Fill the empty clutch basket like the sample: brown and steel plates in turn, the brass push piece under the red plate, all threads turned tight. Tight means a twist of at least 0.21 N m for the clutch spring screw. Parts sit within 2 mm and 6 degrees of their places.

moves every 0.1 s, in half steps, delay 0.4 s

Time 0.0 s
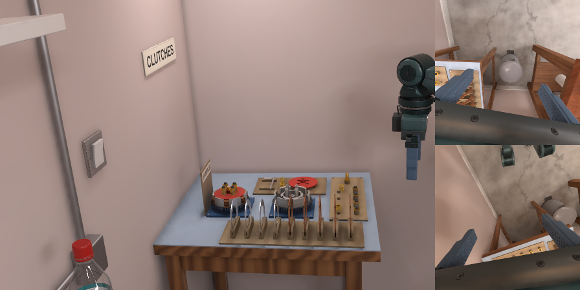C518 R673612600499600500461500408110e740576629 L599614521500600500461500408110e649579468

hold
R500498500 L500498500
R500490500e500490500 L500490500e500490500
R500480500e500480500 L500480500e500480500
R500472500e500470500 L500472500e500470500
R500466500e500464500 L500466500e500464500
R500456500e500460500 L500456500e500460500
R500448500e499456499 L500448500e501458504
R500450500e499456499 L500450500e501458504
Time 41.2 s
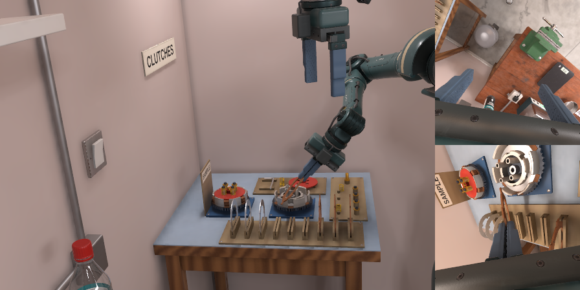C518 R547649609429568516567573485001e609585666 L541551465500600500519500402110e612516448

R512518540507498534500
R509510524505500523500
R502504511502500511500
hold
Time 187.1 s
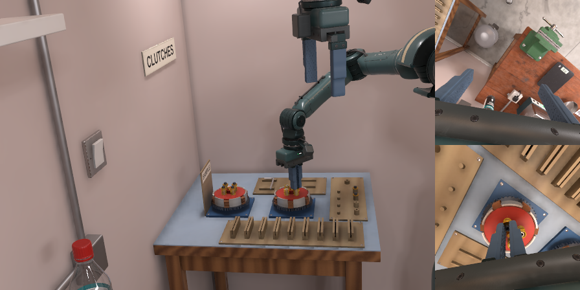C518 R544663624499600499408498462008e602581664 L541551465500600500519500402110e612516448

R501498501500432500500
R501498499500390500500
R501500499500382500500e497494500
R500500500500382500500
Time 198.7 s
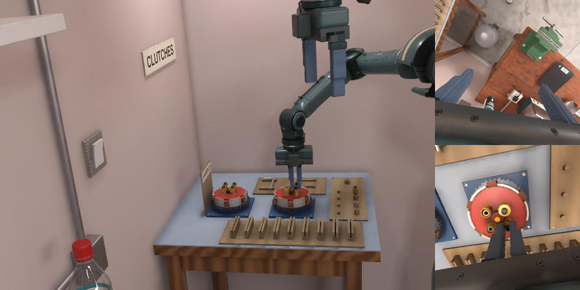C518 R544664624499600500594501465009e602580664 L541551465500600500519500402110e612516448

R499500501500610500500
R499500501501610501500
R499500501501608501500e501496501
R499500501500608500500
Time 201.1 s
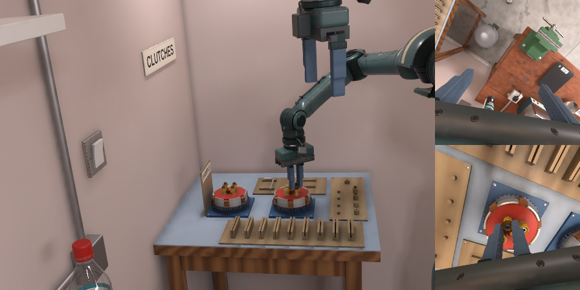C518 R544663624498600500423498437015e603581664 L541551465500600500519500402110e612516448

R500500500499392499500e496496498
R500500500500394500500
R500500500500392500500
R500500500500392500500
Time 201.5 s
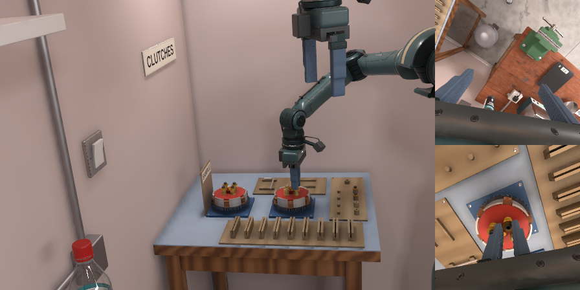C518 R544663624499600500483499401015e602581664 L541551465500600500519500402110e612516448

R500500500500392500500
R500500500500392500500
R500500500500392500500e497494500
R500500500500392500500
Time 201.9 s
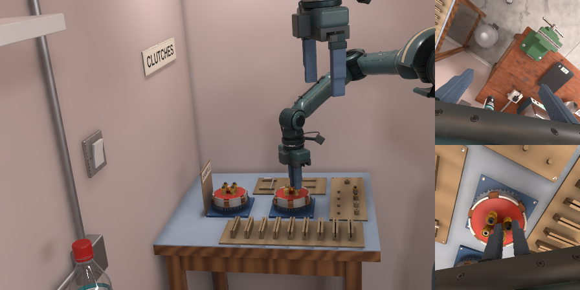C518 R544663624499600500568500426015e602580664 L541551465500600500519500402110e612516448

R500498500500392500500
R501500501500392500500
R500500500500392500500
R500502500500392500500
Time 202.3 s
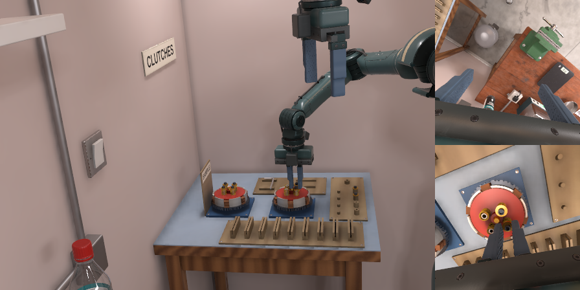C518 R544663624499600500600501498015e602580664 L541551465500600500519500402110e612516448

R500502500500406500484
R500502500500484500500
R500500500500564500500
R501500501500600500500e497492500
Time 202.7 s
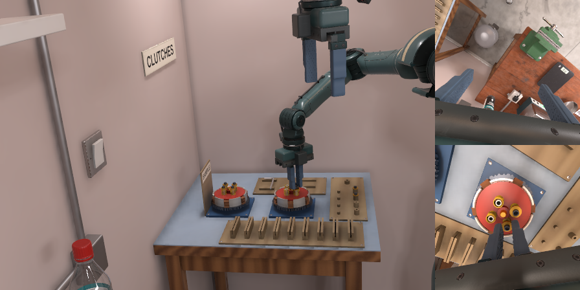C518 R545663624499600500571501571015e602580664 L541551465500600500519500402110e612516448

R501500501500608500500
R501500501500610500500
R501500501501608499500
R500500500501608499500
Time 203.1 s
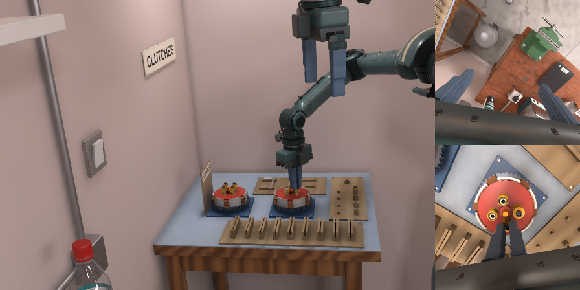C518 R544663624499600500590501543008e601580664 L541551465500600500519500402110e612516448

R500500500500608500500
R500500500500608500500
R499500499500608500500
R499500499501608501500
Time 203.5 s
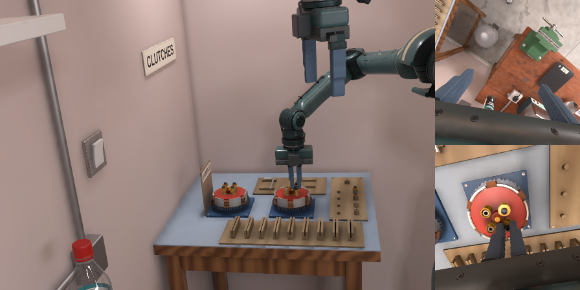C518 R544663624499600500593501464009e601580664 L541551465500600500518500402110e612516448

R499500501501608501500
R499500501500610500500
R499500501500608500500e501496501
R500500503500610500500
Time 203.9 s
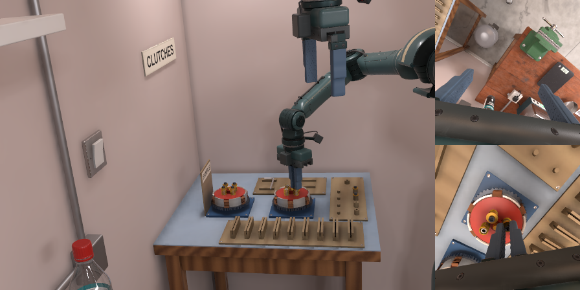C518 R544663624499600500538500408009e602581664 L541551465500600500519500402110e612516448

R501500501501608501500
R501500501501608501500
R501502501500610500500
R501502501500608500500
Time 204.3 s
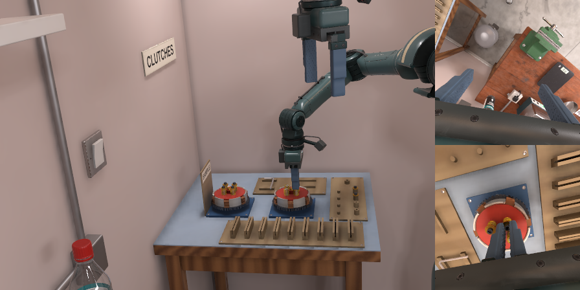C518 R544663624499600499459499409009e602581664 L541551465500600500518500402110e612516448

R501502501500608500500
R500500500500608500500e497496500
R500500500500602500500
R500500500500564500500
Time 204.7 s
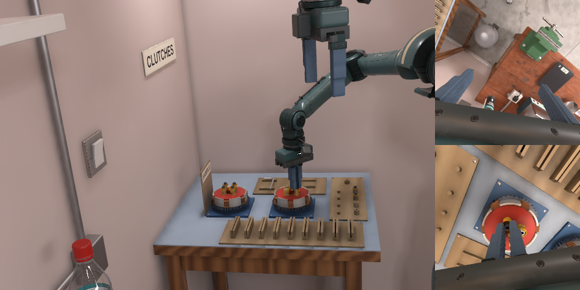C518 R544663624498600500406498467008e602581664 L541551465500600500519500402110e612516448

hold
R500500500500504500500
hold
R500500500500492500510
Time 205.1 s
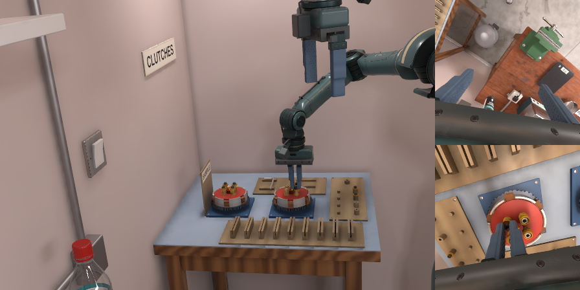C518 R544663624499600500406499535009e602581664 L541551465500600500519500402110e612516449

R500500500500452500507
R500498500500408500500
R500498500500386500500
R500500500500382500500
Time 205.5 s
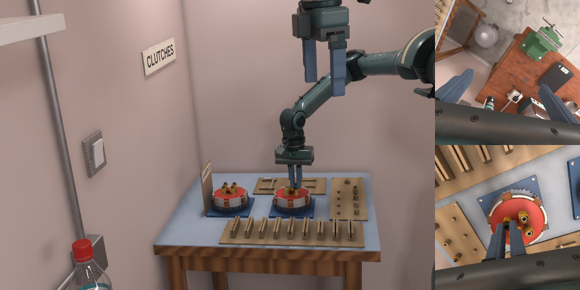C518 R544663624499600500404499529018e602581664 L541551465500600500519500402110e612516449

R500500500500382500500
R499500499500384500500
R500500500500384500500e496494498
R500500500501384499500
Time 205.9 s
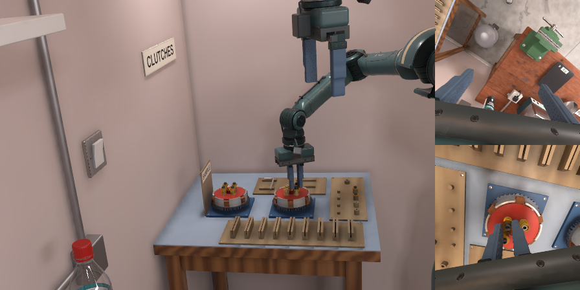C518 R544663624498600500415499448015e602581664 L541551465500600500519500402110e612516449

R500498500501384499500
R500500500500384500500
R500500500499382499500
R500500500500384500500
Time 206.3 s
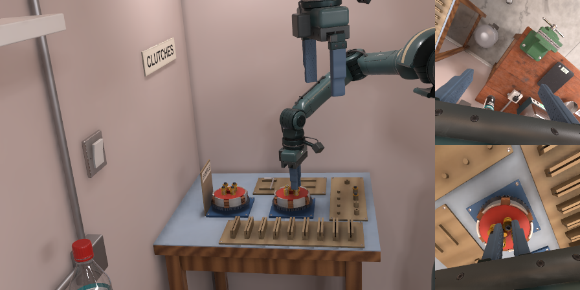C518 R544663624499600500485500401015e602580664 L541551465500600500518500402110e612516448

R500500500500384500500
R500500500500384500500
R500500500500384500500e497494500
R500500500500384500500
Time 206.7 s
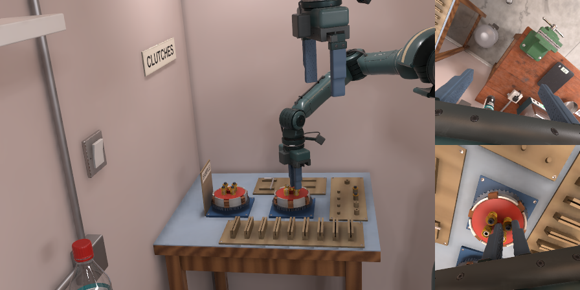C518 R544663624499600500567501426015e602580664 L541551465500600500519500402110e612516448

R500500500501384499500
R500502500501384499500
R500502500500384500500
R500502500500398500484
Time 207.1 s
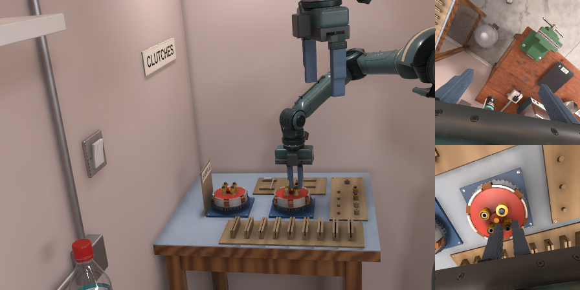C518 R544663624499600500600501504015e602580664 L541551465500600500519500402110e612516448

R500500500500480500500
R500500500500568500500
R501500501500610500500e501496501
R501500501500618500500
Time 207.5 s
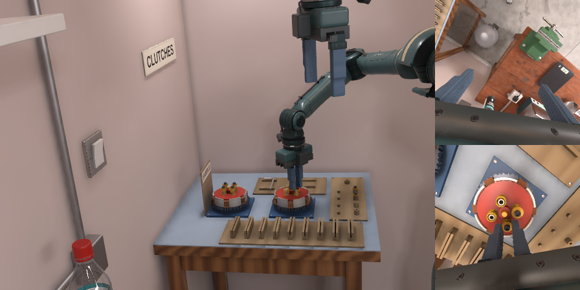C518 R544664624499600500571501570010e602580664 L541551465500600500519500402110e612516448

R501500501500616500500
R501500501500618500500
R500500500500618500500
R500500500500616500500
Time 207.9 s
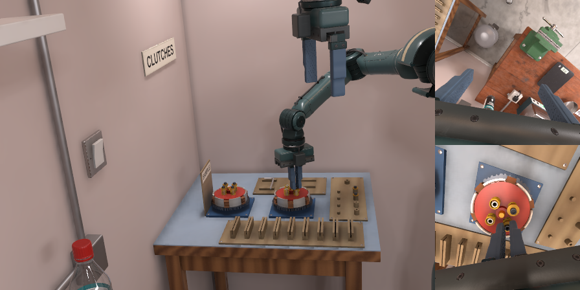C518 R544663624499600500599501510009e601580664 L541551465500600500519500402110e612516448

R499500499500616500500e497494500
R499500499500618500500
R499500501501618501500
R499500501501618501500
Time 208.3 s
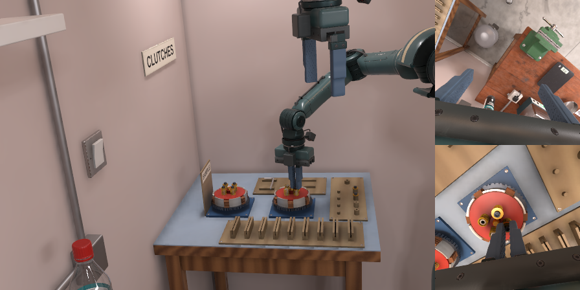C518 R545663624499600500571501430008e602581664 L541551465500600500518500402110e612516448

R499500501500618500500
R500500503500616500500
R501500501500618500500
R501500501500618500500
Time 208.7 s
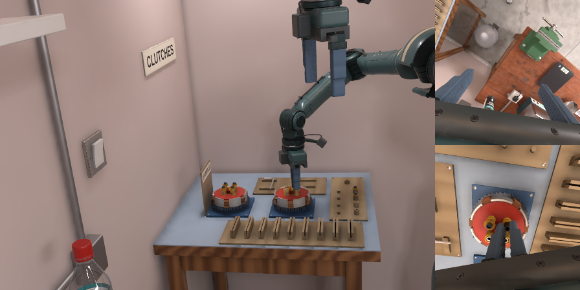C518 R544663624499600500491500400008e602580664 L541551465500600500519500402110e612516448

R501500501501618501500
R501500501501618501500
R500500500500616500500e496496498
R500500500500608500500
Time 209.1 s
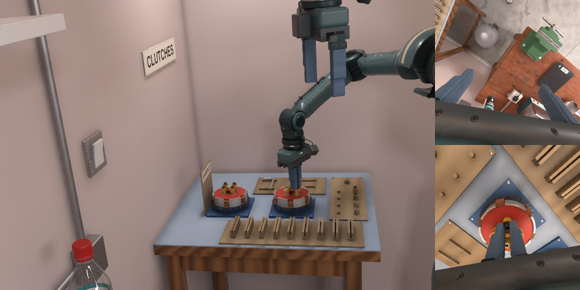C518 R544663624499600500412499453009e602581664 L541551465500600500519500402110e612516448

R500500500500570500500
hold
hold
hold
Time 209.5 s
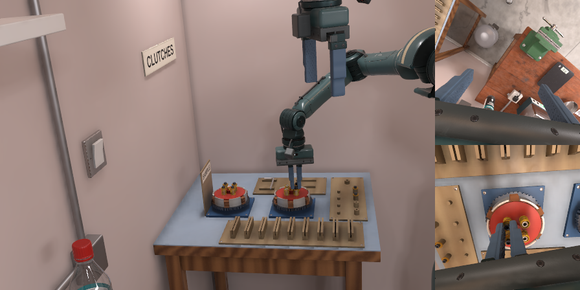C518 R544663624499600500405499530009e602581664 L541551465500600500518500402110e612516448

R500500500500500500510
R500500500500500500505
hold
hold
R503492500500496500500
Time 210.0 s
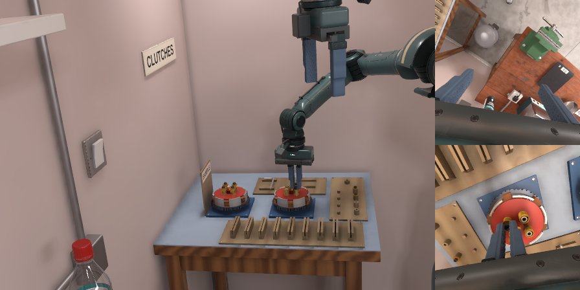C518 R544663624499600500406499535008e602581664 L541551465500600500518500402110e612516448

R508476500500486500500
R521470502500464500507
R538478506500436500500
R551490508500416500500
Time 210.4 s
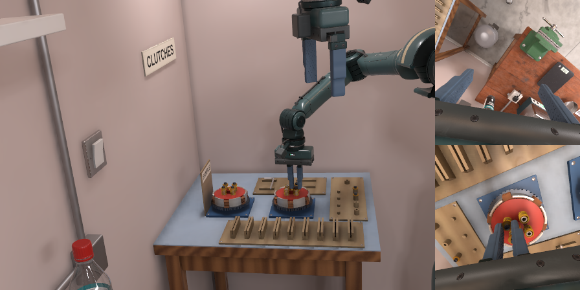C518 R545663624499600500406499535013e602581664 L541551465500600500519500402110e612516448

R558498510500408500500
R559504511499406499500
R560510510499404499500
R560514510500406500500
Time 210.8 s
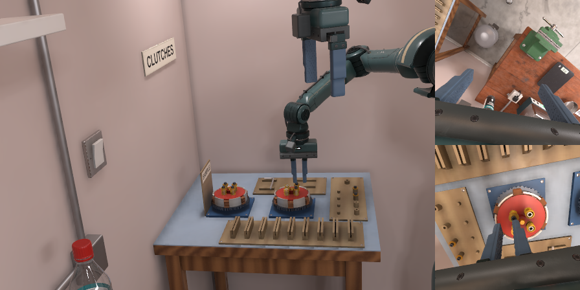C518 R551658625498600500400498500020e609577667 L541551465500600500519500402110e612516448

R563518510500408500500
R565522512500408497500
R565528512501406499500
R562530512500404500500
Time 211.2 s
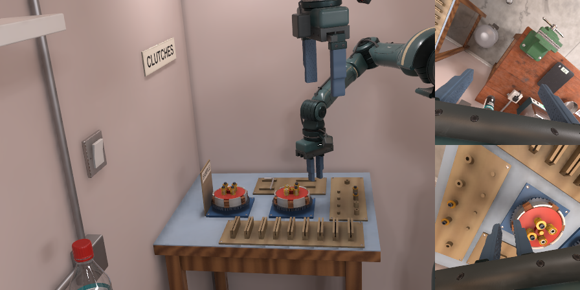C518 R565660628498600500431498428020e618571670 L541551465500600500519500402110e612516448

R562532512499406499500
R559530511500414500500e517490501
R551526508500424500500e515492502
R538518506500438500500e513494502
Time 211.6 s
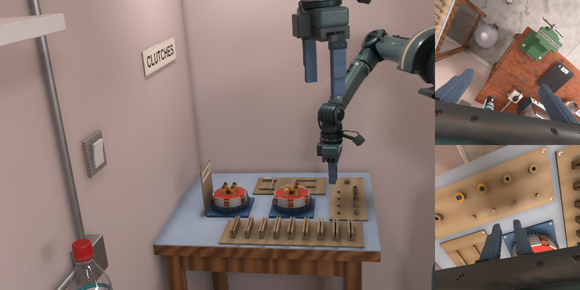C518 R579666630498600500495500400020e624567671 L541551465500600500519500402110e612516448

R527514506500456500500e506496500
R514508504500476500500
hold
hold
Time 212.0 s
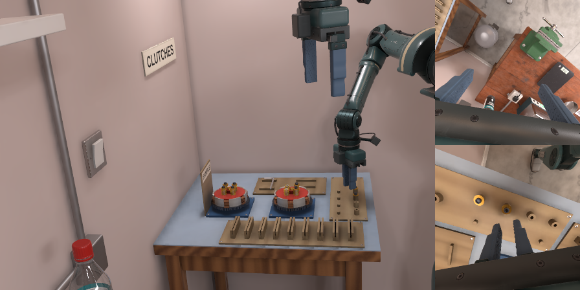C518 R590672632499600500550501414020e627564672 L541551465500600500519500402110e612516448

R500500500500500500500
hold
R500508500
R500522500
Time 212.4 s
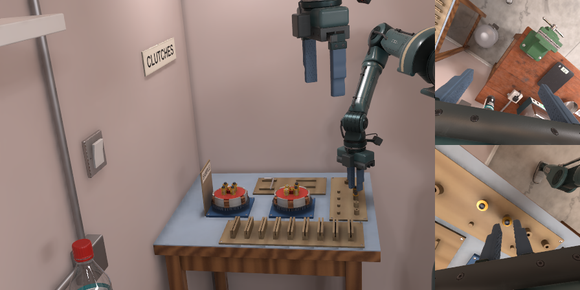C518 R592673632499600500559501420020e627564672 L541551465500600500518500402110e612516448

R500526500
R500516500
R500506500500500500479
R500502500
hold
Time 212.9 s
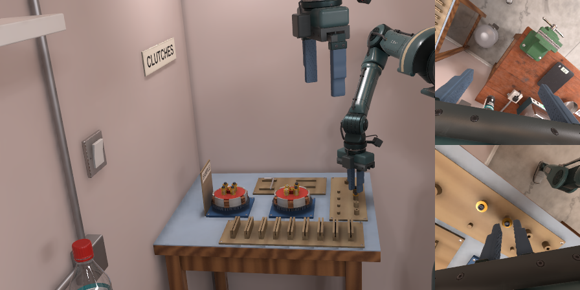C518 R592676632499600500560501420020e625566672 L541551465500600500519500402110e612516448

hold
hold
hold
R500488500
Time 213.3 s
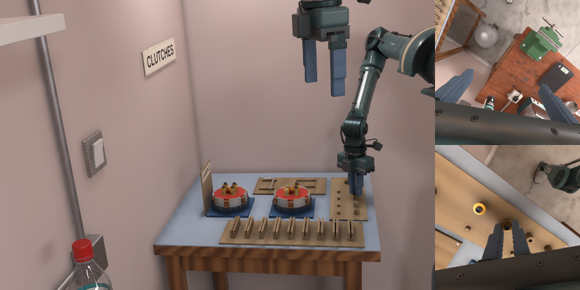C518 R592677632499600500560501420009e625567672 L541551465500600500519500402110e612516448

R499470501500498500500
R487454501501480499500
R467446500500452500500
R448446499500426500500
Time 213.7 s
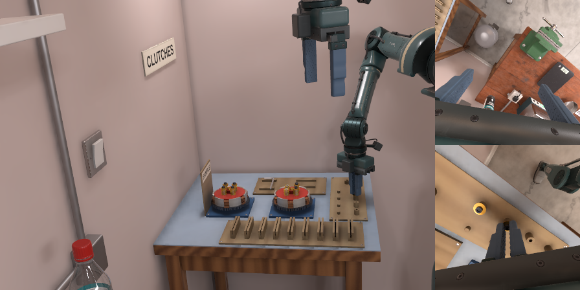C518 R592675633499600500560501420008e625566672 L541551465500600500519500402110e612516448

R436450498500410500500
R432458500500402500500
R428464501500398500500
R429472499500398500500
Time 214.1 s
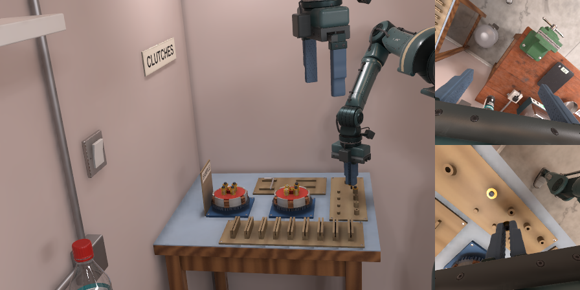C518 R586665633499600500582501443008e628562672 L541551465500600500519500402110e612516448

R429478499500398500500
R428484501500398500500
R428488501500398500500
R428496501501398501500
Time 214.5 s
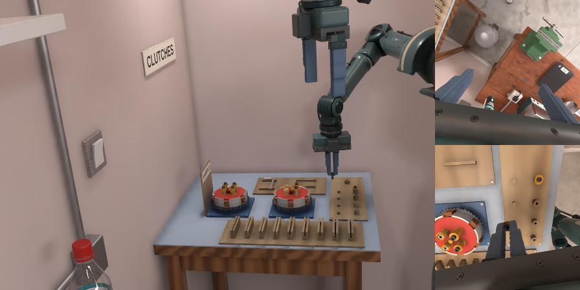C518 R569656633499600500597501524008e624566671 L541551465500600500519499402110e612516448

R428504501500398503500
R432510500500402500500
R439514501500412500500
R450516502499430501500e464518484
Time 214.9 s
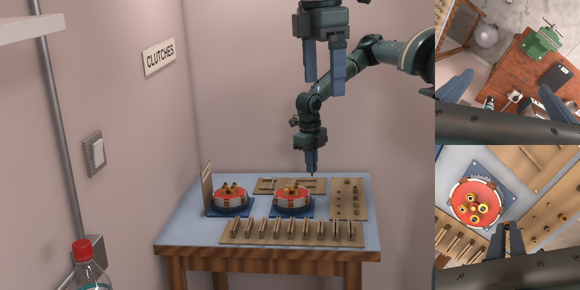C518 R553654633499600500553500585008e615573670 L541551465500600500518500402110e612516448

R466512501501452501500
R480506499501472501500
hold
R499500501
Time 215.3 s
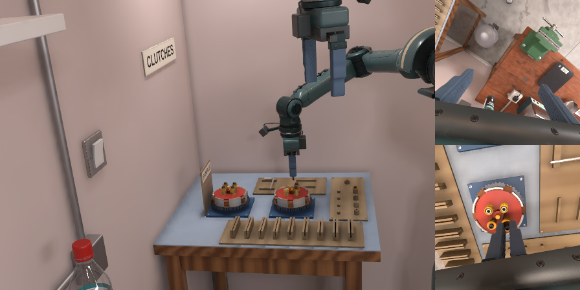C518 R541657633499600500501500600008e605580666 L541551465500600500519500402110e612516448

hold
hold
R500502500
R500508500
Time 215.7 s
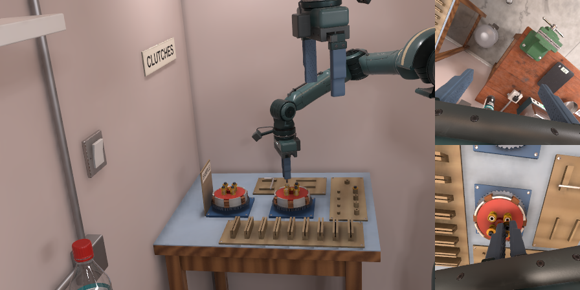C518 R539658633499600500488500599008e603580665 L541551465500600500519500402110e612516448

R500512500
R500512500
R500510500
R500510500
R500512500
R500512500
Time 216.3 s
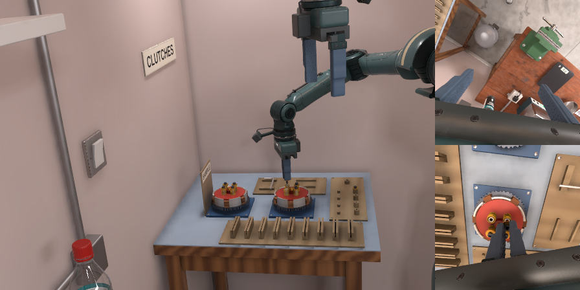C518 R539659633499600500489500599008e603581664 L541551465500600500519500402110e612516448

R500510500
R500506500
R500500500
hold
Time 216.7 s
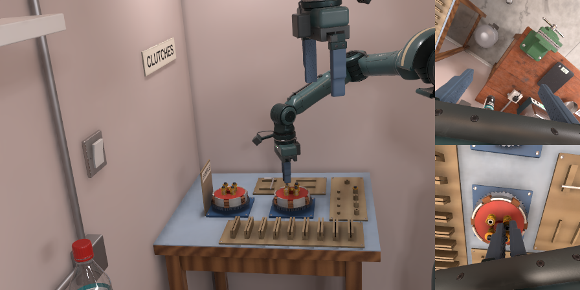C518 R539662633499600500489500599008e603582664 L541551465500600500519500402110e612516448

hold
hold
hold
hold
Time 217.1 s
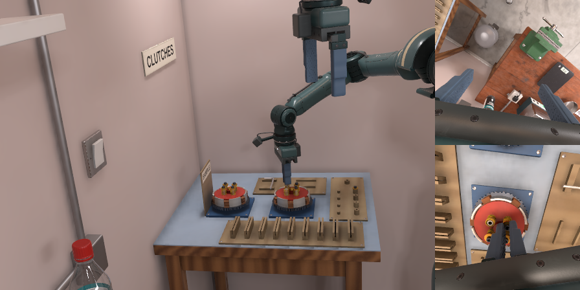C518 R539662633499600500489500599008e603582664 L541551465500600500519500402110e612516448

R499500501500550500500
R499500501500598500500
R499500501500616500500
R499500501501616501500
R499500501501618501500
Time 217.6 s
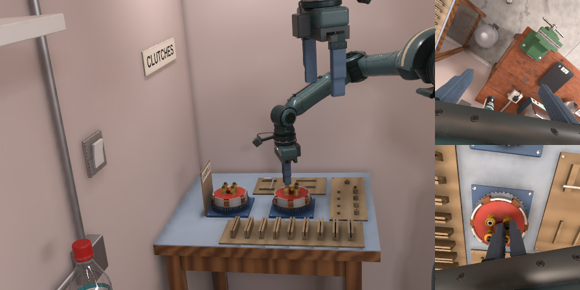C518 R539662633499600500504500600008e603582664 L541551465500600500519500402110e612516448

R499500501500618500500
R499500501500618500500
R499500501501620501500
R499500501501620501500e501496501
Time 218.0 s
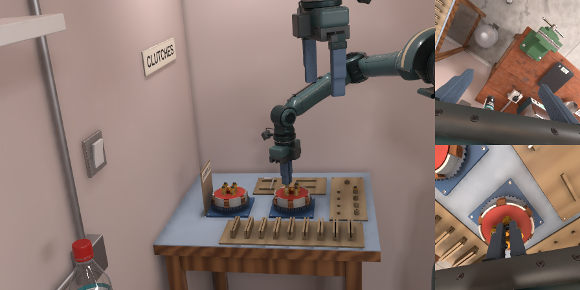C518 R539662633499600500585501552008e603583664 L541551465500600500519500402110e612516448

R499500501500618500500
R500500500500616500500
R500500500500618500500
R500500500500618500500
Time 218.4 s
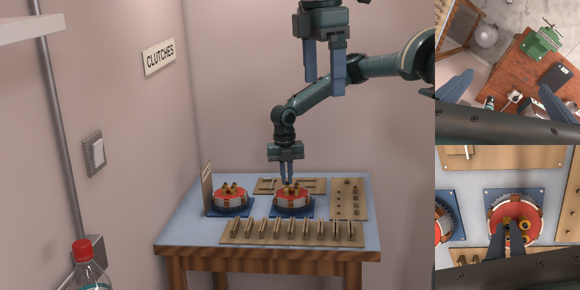C518 R539662633499600500594501466008e603583664 L541551465500600500519500402110e612516448

R500500500500620500500
R500500500500618500500
R500498500500618500500e497494500
R500500500500618500500
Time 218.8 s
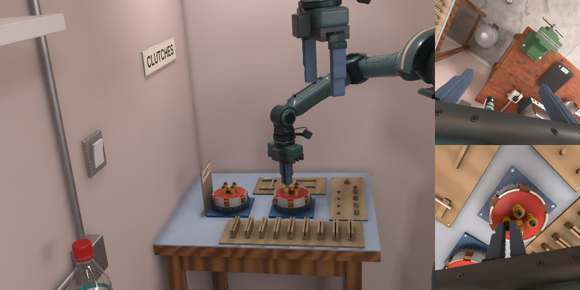C518 R539662633499600500533500406008e603584664 L541551465500600500519500402110e612516448

R500500500500620500500
R500500500500618500500
R500500500500616500500
R500500500500618500500
